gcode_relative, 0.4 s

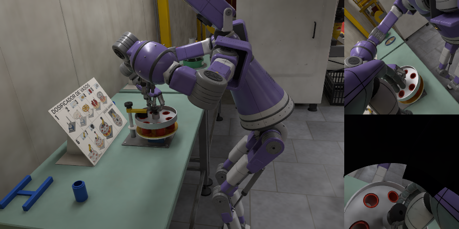R 381 120 169, 0 0 -100, -96 27 0, 32, tips 15 23 125, 24 69 125, 7 69 125, -10 43 56. L 330 332 333, 0 1 -100, 0 100 1, 45, tips 15 -17 124, 23 -77 125, 6 -77 125, -10 -40 66. Base. Camera -14 1273 713, 24 -87 -43, -97 -23 -8

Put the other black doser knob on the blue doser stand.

T1 G91 G1 X0.6 Y-0.4 Z-1.2 A-0.1 B-0.2 C-45.2 S16.9
T2 G91 G1 X0.0 Y0.0 Z0.0 A0.0 B0.0 C0.0 S44.7
